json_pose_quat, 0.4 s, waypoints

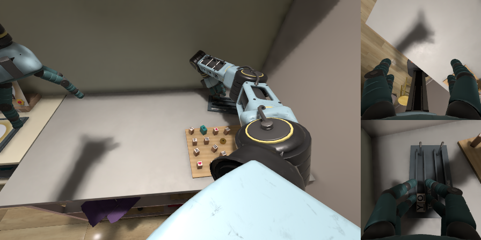R 362 -665 861, -53 -33 -78, -53 85 0, 14, tips 19 -15 131, 19 15 131, -19 15 131, -19 -15 131. L 513 -31 1122, 0 0 -100, 0 -100 0, 112, tips 19 66 131, 19 -66 131, -19 -66 131, -19 66 131. Base. Camera 107 -60 1356, 44 -48 -76, -74 -68 0
{"right": {"position": [0.362, -0.665, 0.861], "rotation": [0.318, 0.262, -0.907, 0.091], "gripper": 0.014, "thumb": [0.019, -0.015, 0.131], "index": [0.019, 0.015, 0.131], "middle": [-0.019, 0.015, 0.131], "ring": [-0.019, -0.015, 0.131]}, "left": {"position": [0.513, -0.031, 1.122], "rotation": [0.001, -1.000, 0.000, 0.001], "gripper": 0.112, "thumb": [0.019, 0.066, 0.131], "index": [0.019, -0.066, 0.131], "middle": [-0.019, -0.066, 0.131], "ring": [-0.019, 0.066, 0.131]}, "base": [0.000, 0.000, 0.000]}

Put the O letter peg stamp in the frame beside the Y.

{"right": {"position": [0.364, -0.664, 0.860], "rotation": [0.317, 0.263, -0.907, 0.091], "gripper": 0.025, "thumb": [0.019, -0.021, 0.131], "index": [0.019, 0.021, 0.131], "middle": [-0.019, 0.021, 0.131], "ring": [-0.019, -0.021, 0.131]}, "left": {"rotation": [0.000, -1.000, 0.000, 0.001]}}
